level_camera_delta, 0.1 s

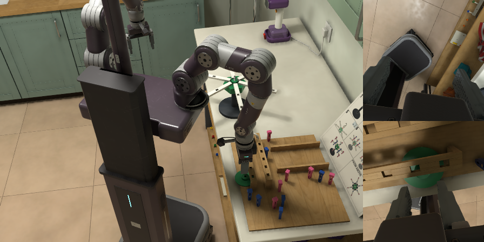R 151 1276 1095, 0 100 0, 7 0 -100, 40. L -269 1090 1693, 0 100 0, 96 0 28, 94. Base. Camera 1363, -5 68 73, 100 7 0

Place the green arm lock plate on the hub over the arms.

R500505500 L500500500 B500500500
